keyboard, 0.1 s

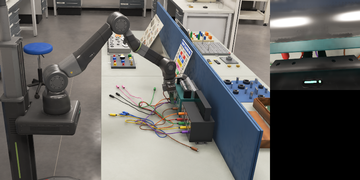R 247 887 1817, 18 98 2, 9 1 -100, 13. Base. Camera 1786, 1 41 91, 100 -3 0

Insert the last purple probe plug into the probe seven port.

> a2 x12
